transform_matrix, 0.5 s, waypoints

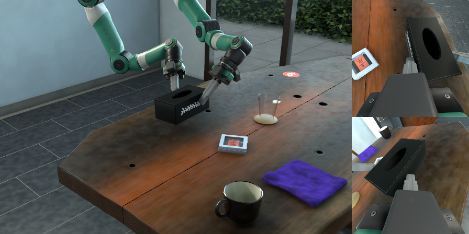R 400 -27 94, 76 -37 -54, -60 -70 -38, 0. L 515 22 101, 3 -68 -73, -96 -22 16, 0. Base. Camera 1681 -696 671, -80 42 -42, 47 89 0
right matrix: 0.241 -0.602 0.761 0.400 -0.608 -0.705 -0.365 -0.027 0.756 -0.375 -0.536 0.094; gripper: 0.000
left matrix: 0.271 -0.962 0.033 0.515 -0.700 -0.221 -0.679 0.022 0.661 0.160 -0.733 0.101; gripper: 0.000
base: 0.000 0.000 0.000

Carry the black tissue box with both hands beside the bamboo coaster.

right matrix: 0.238 -0.587 0.774 0.405 -0.609 -0.711 -0.352 -0.025 0.757 -0.388 -0.526 0.096
left matrix: 0.271 -0.963 0.006 0.509 -0.699 -0.201 -0.687 0.019 0.662 0.182 -0.727 0.100
base: -0.047 0.146 -0.014
